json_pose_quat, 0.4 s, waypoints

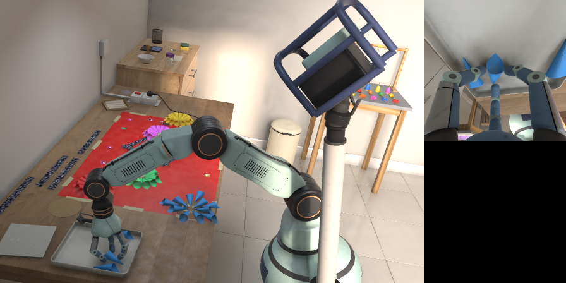R 528 156 776, -20 4 -98, -66 -75 10, 38, tips 0 -28 147, 23 14 147, -23 14 147. Base. Camera 218 1137 1722, 4 -89 -45, -99 -11 13
{"arm": {"position": [0.528, 0.156, 0.776], "rotation": [0.015, 0.930, -0.354, -0.100], "gripper": 0.038, "thumb": [0.000, -0.028, 0.147], "index": [0.023, 0.014, 0.147], "middle": [-0.023, 0.014, 0.147]}, "base": [0.000, 0.000, 0.000]}

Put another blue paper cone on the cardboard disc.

{"arm": {"position": [0.531, 0.158, 0.775], "rotation": [0.010, 0.911, -0.400, -0.101], "gripper": 0.039}}
